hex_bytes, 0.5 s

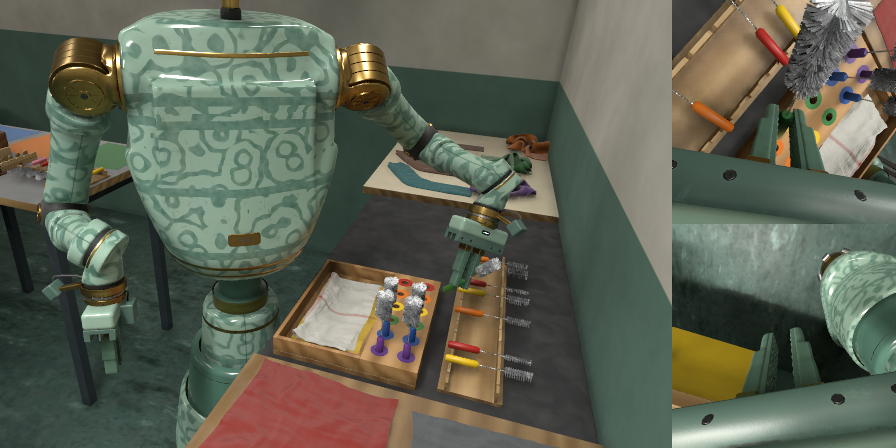R -352 600 671, 2 99 -13, -18 13 97, 15. L 271 519 848, -28 89 -35, -91 -37 -19, 13. Base. Camera 646, 2 43 90, 100 -5 0

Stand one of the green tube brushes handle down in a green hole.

800800800800800800DD47799A687776EA18B6EEAB800800800
